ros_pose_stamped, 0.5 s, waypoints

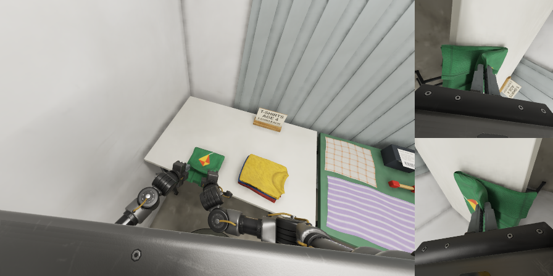R 451 26 56, 75 8 -66, -67 11 -74, 6. L 477 149 55, 70 -26 -67, 66 -11 74, 5. Base. Head 6 54. Camera 123 8 821, 59 6 -81, 10 -99 0
right_pose: {position: {x: 0.4512, y: 0.0260, z: 0.0556}, orientation: {x: -0.621, y: 0.667, z: -0.246, w: 0.330}}
right_gripper: {position: 0.0058}
left_pose: {position: {x: 0.4770, y: 0.1491, z: 0.0553}, orientation: {x: 0.715, y: 0.567, z: 0.211, w: 0.350}}
left_gripper: {position: 0.0049}
base: {forward: 0.0000, left: 0.0000, turn_left: 0.000}
head: {pan: 0.104, tilt: 0.942}

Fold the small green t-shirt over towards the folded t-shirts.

right_pose: {position: {x: 0.4509, y: 0.0263, z: 0.0558}, orientation: {x: -0.618, y: 0.667, z: -0.250, w: 0.333}}
right_gripper: {position: 0.0049}
left_pose: {position: {x: 0.4765, y: 0.1493, z: 0.0548}, orientation: {x: 0.716, y: 0.565, z: 0.212, w: 0.352}}
left_gripper: {position: 0.0046}
base: {forward: 0.0000, left: 0.0000, turn_left: -0.001}
